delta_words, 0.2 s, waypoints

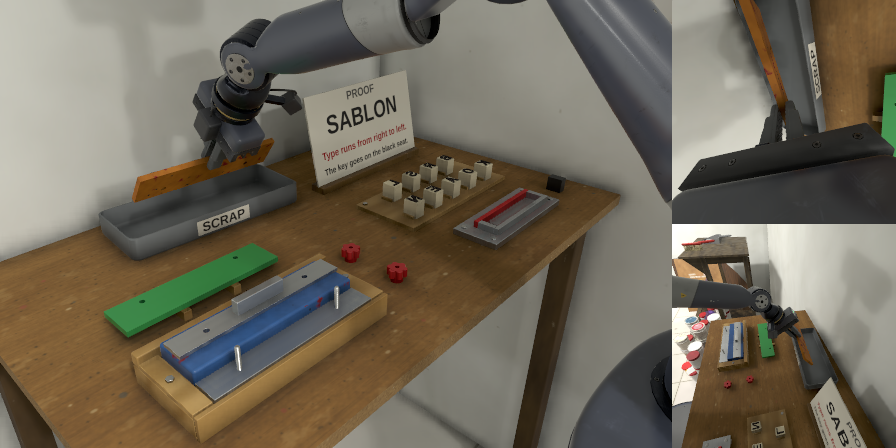R -193 319 824, -42 78 46, 53 62 -58, 8. Base. Camera 455, 0 47 88, 100 1 0

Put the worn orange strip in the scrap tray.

R left 20 down 6 away 40 tipaway 1 tipleft 1 close 8
